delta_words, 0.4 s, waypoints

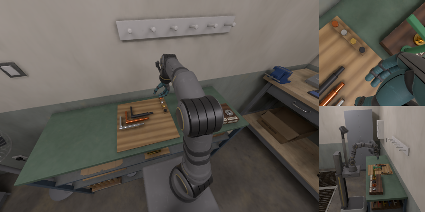R -10 421 489, -66 75 -6, 72 66 24, 29, tips 13 19 105, 18 60 106, 3 60 105. Base. Camera 688, 0 73 68, 100 0 0

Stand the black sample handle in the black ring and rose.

R left 127 down 42 away 15 tipaway 9 cw 3 tipright 17 open 1t500500500 B500500500
